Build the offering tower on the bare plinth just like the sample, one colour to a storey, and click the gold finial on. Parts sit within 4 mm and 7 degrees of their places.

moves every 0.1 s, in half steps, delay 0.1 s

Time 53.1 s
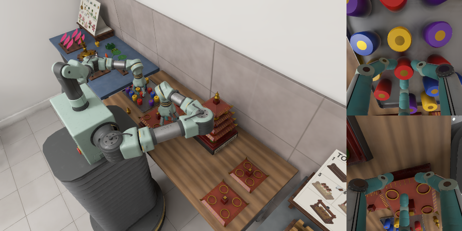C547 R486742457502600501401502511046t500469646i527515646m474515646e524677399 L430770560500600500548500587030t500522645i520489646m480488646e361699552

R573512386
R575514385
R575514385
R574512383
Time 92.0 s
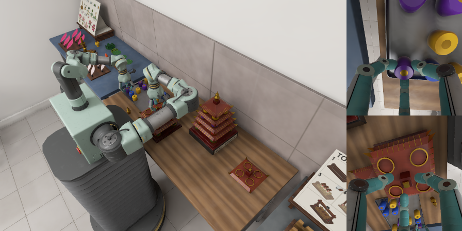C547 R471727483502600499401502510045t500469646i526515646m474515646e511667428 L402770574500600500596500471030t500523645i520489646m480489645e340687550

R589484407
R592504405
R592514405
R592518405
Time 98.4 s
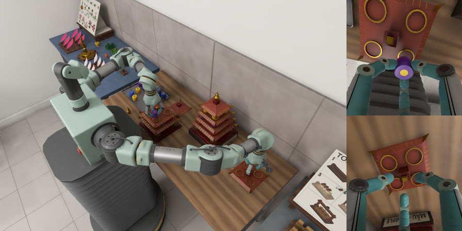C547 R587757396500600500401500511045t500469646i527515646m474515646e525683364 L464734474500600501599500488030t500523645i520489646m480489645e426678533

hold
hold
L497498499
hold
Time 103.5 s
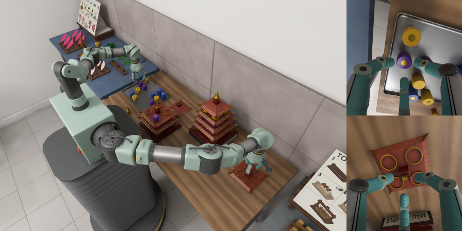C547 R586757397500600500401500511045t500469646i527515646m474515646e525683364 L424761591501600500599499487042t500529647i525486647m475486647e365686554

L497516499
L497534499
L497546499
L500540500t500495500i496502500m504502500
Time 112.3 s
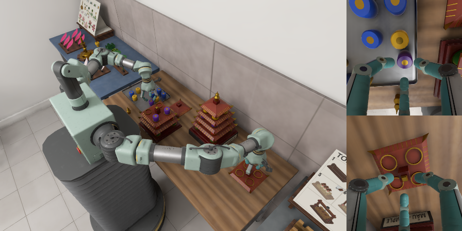C547 R586757397500600500401500511045t500469646i527515646m474515646e525683364 L448761537500600500589500455041t500529647i525486647m475486646e381687553

L499500498
L499516498
L501532497
L499544498
L499540498t500495500i495502500m503501501
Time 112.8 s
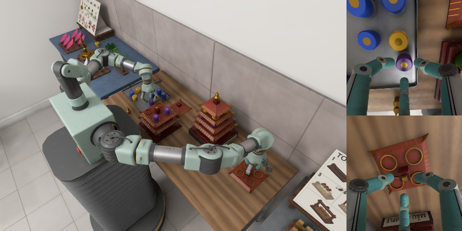C547 R586757397500600500401500511045t500469646i527515646m474515646e525683364 L449766537500600500589500455041t500529647i525486647m475486646e382689553

L497528499t500489500i490505500m510505501
L497514499t500494498i493504497m506503498
Lt500488495i485509493m514509493
Lt500483491i478514486m522513486
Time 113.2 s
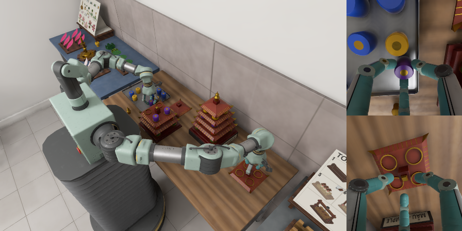C547 R586757397500600500401500511045t500469646i527515646m474515646e525683364 L449770537500600500589500454031t500523646i520488646m479488646e382692552

Lt500481491i477514486m523513487
hold
Lm522513488
L497494499
L497478499
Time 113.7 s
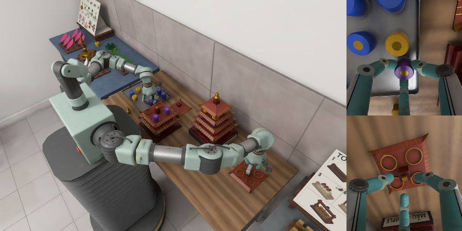C547 R586757397500600500401500511045t500469646i527515646m474515646e525683364 L449770537500600500589500455030t500522646i520489646m480488646e382692552

L497456499
L498426492
L498404479
L499394455
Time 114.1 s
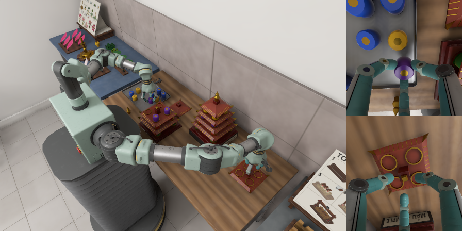C547 R586757397500600500401500511045t500469646i527515646m474515646e525683364 L449760536500600500589500455030t500522646i520489646m480488646e381686553

L500396432500502500500
L502406410
L502414402
L501422395498502501500
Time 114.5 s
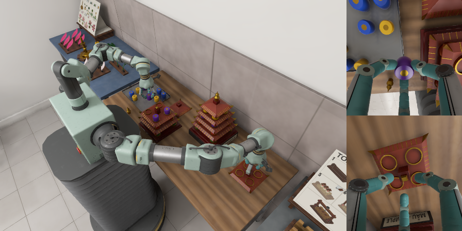C547 R586757397500600500401500511045t500469646i527515646m474515646e525683364 L449743522501600501589500454030t500522646i520489646m480488646e386677553

L500424394
L500430389498502501500
L500440389500502500500e574480474
L500474398500502500500
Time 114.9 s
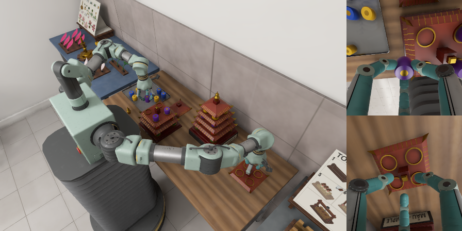C547 R586757397500600500401500511045t500469646i527515646m474515646e525683364 L450730502501600501588500453030t500522646i520489646m480488646e397671549

L500510411
L498536442498502501500
L498540471
L496528493
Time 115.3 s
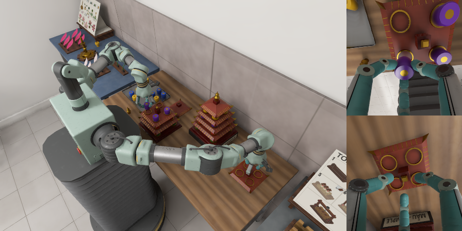C547 R586757396500600500401500511045t500469646i527515646m474515646e525683364 L450734490500600500588500452030t500522646i520489646m480488646e407675545

hold
hold
hold
hold
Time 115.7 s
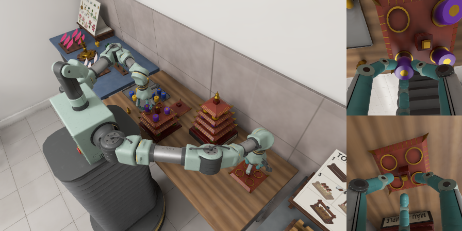C547 R586757397500600500401500511045t500469646i527515646m474515646e525683364 L450736490500600500588500452030t500522646i520489646m480488646e407676545

L498506501
L496516502
L496522502
L496520502
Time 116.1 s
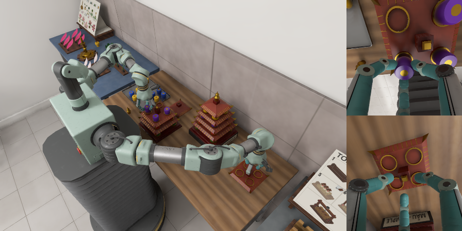C547 R586757397500600500401500511045t500469646i527515646m474515646e525683364 L450738490500600500588500452030t500522646i520489646m480488646e407678545

L498516501
L498512501
hold
L497502499
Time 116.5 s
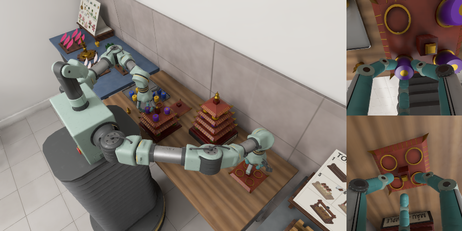C547 R586757397500600500401500511045t500469646i527515646m474515646e525683364 L450741490500600500588500452030t500522646i520489646m480488646e407680545

hold
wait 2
Lt500491496i489507495m511507495
L498498501t500501500i499500500m501500500
Lt500502500i501499500m499499500
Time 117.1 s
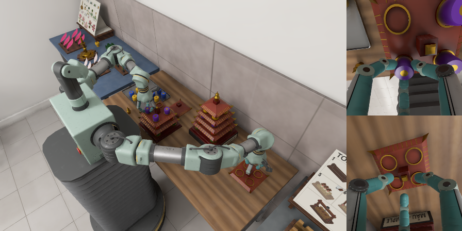C547 R586757397500600500401500511045t500469646i527515646m474515646e525683364 L450741490500600500588500452032t500524646i520488646m479488646e407680545

L496494502t500503500i502499500m498499500
L496476500t500503500i502499500m498499500
L495458507500502500500t500502500i502499500
L489452538500506500500
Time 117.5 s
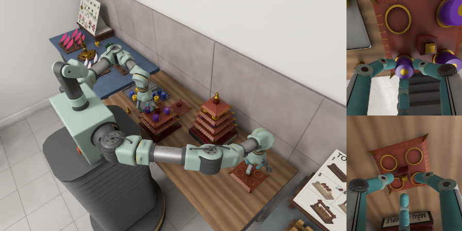C547 R586757397500600500401500511045t500469646i527515646m474515646e525683364 L450738491500600500587500451037t500527646i522487646m477486646e406677546

L483464575500510500500t500501500i502499500m499499500
L476490608500514500500t500502500m498499500
L472516622500518500500i502499500
L472532626500522500500
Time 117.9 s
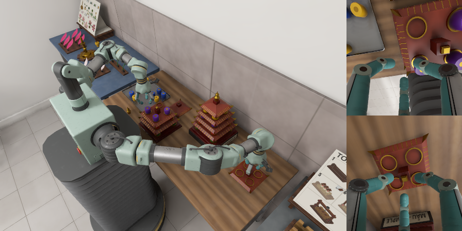C547 R586757397500600500401500511045t500469646i527515646m474515646e525683364 L447735507500600500583500445041t500528646i524486646m476486646e392673551

L474538625500522500500
L474538625502522499500
L472538626502522499500
L472538626502522499500
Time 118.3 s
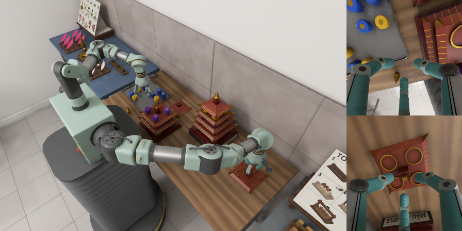C547 R586757397500600500401500511045t500469646i527515646m474515646e525683364 L443742529500600500575500434042t500529646i525485646m475485646e377675554

L473538628502522499500
L474540625502522499500
L474540625502522499500
L474540625500522500500
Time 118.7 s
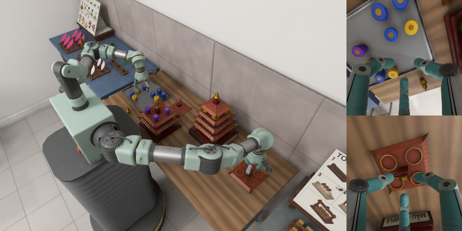C547 R586757397500600500401500511045t500469646i527515646m474515646e525683364 L438750552500600500566500425042t500529646i525485646m475485646e368678555

L474538625502522499500
L475540618502520499500
L477538605502518499500
L482534577502514499500
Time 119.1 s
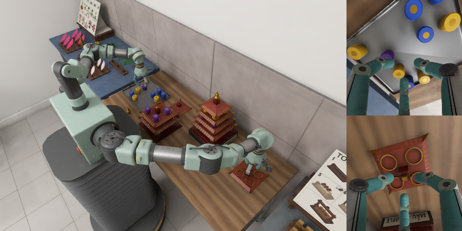C547 R586757397500600500401500511045t500469646i527515646m474515646e525683364 L434758575500600500555500416042t500529646i525485646m475485646e367681555

L489528551502512499500
L493518524
hold
hold
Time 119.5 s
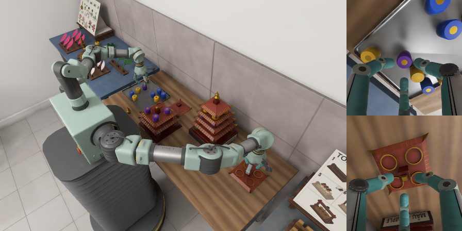C547 R586757397500600500401500511045t500469646i527515646m474515646e525683364 L433761580501600500551500414042t500529646i525485646m475485646e369683555

L499496498
hold
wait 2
L501498497
hold
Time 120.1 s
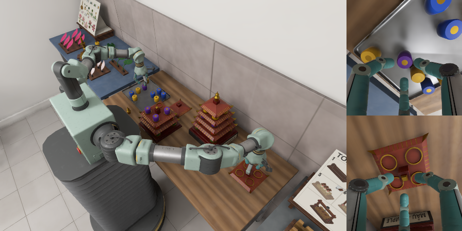C547 R586757397500600500401500511045t500469646i527515646m474515646e525683364 L433761580501600500551500414042t500529646i525485646m475485646e369683555

L501496497
hold
hold
L496516497
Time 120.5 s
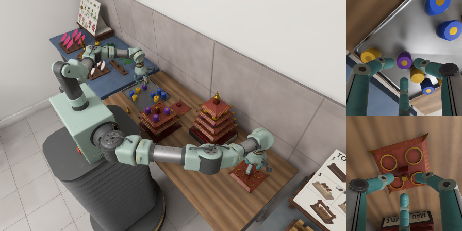C547 R586757397500600500401500511045t500469646i527515646m474515646e525683364 L433761580501600500551500414042t500529646i525485646m475485646e369683555

L496534497
L496546497
L497542499t500497500i497502500m503502500
L497528499500500500500t500489500i491506500m510506500
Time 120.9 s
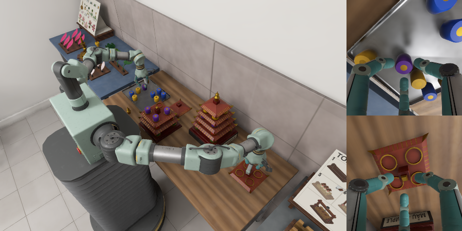C547 R586757397500600500401500511045t500469646i527515646m474515646e525683364 L433768580501600500551500414041t500528646i525485646m475486646e370686554

L497514499
Lt500498500i497502499m504502499
Lt500493496i489507494m511507494
Lt500486492i480512488m520512488
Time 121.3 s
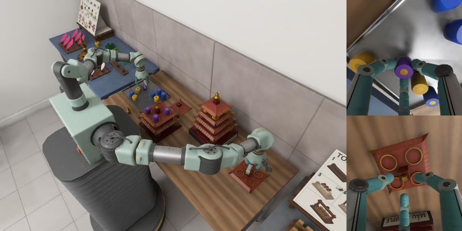C547 R586757397500600500401500511045t500469646i527515646m474515646e525683364 L433770580500600500551500414032t500524647i521488646m480488647e370687554

Lt500482491i477513486m523513486
Li478512488m522512487
L496494497t500483492
L496478497
L500458496
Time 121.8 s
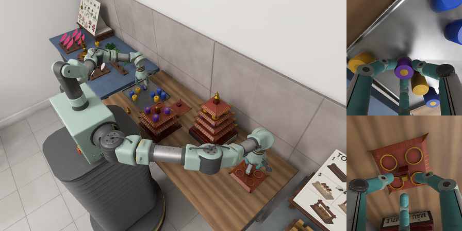C547 R586757397500600500401500511045t500469646i527515646m474515646e525683364 L433770580500600500551500414030t500523646i520489646m480489646e370687554

L508436477
L517428452
L531430422
L540440401
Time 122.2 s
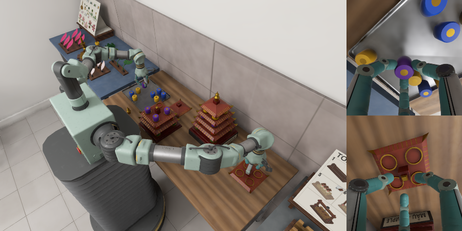C547 R586757397500600500401500511045t500469646i527515646m474515646e525683364 L435760575501600500551500414030t500523646i520489646m480489646e369681555

L546448391
L547452389
L547452389
L546452387
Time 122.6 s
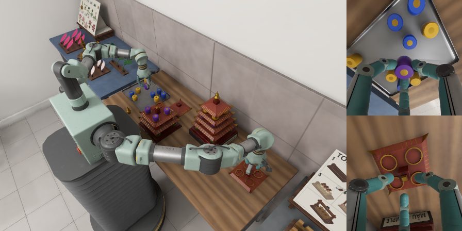C547 R586757397500600500401500511045t500469646i527515646m474515646e525683364 L444750554500600501551500414030t500523646i520489646m480489646e374677554

L546452387
L546454387
L546454387
L546454387
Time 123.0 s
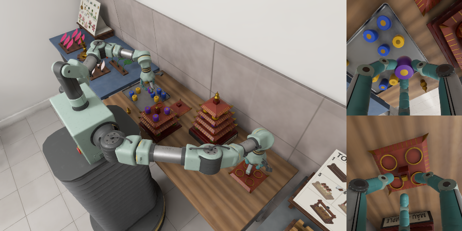C547 R586757397500600500401500511045t500469646i527515646m474515646e525683364 L452743536500600501551500414030t500523646i520489646m481489646e385673553

L546454387
L546458387
L544466392
L538478402
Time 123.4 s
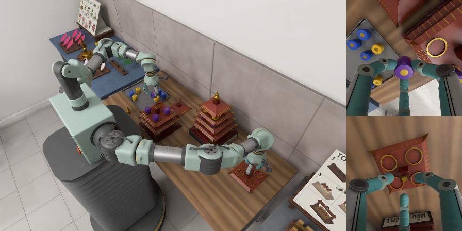C547 R586757397500600500401500511045t500469646i527515646m474515646e525683364 L461735516500600501551500414030t500523646i520489646m481489646e400669548

L528498429m521513488
L517512455
L506514481
L501506493
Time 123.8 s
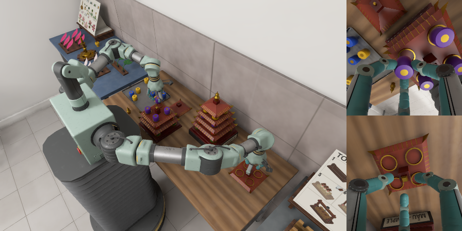C547 R586757396500600500401500511045t500469646i527515646m474515646e525683364 L466735504500600501551500414030t500523646i520489646m480489646e409670544

hold
hold
hold
hold
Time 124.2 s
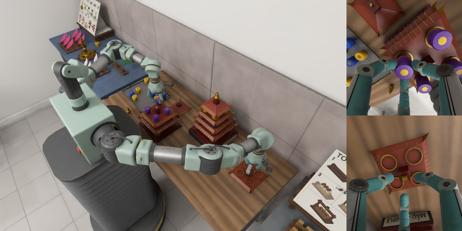C547 R586757397500600500401500511045t500469646i527515646m474515646e525683364 L467736503500600500551500414030t500523646i520489646m480489646e409671544

hold
L495498503
hold
hold
L496498500
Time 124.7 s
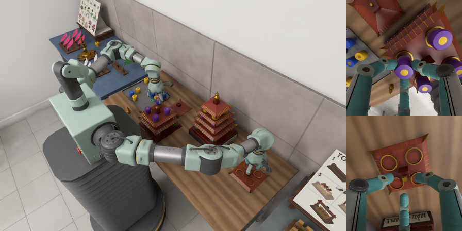C547 R586757397500600500401500511045t500469646i527515646m474515646e525683364 L466736504500600500551500414030t500523646i520489646m480489646e409671544

hold
hold
L497508499
L500516500
L500520500
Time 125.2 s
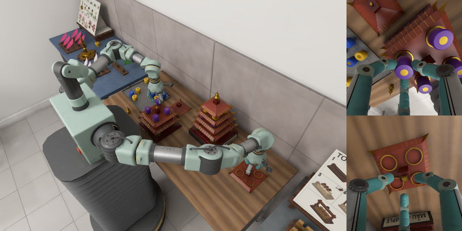C547 R586757397500600500401500511045t500469646i527515646m474515646e525683364 L466737503500600500551500414030t500523646i520489646m480489646e409672544

L498518501
L498516501
L497514499
hold
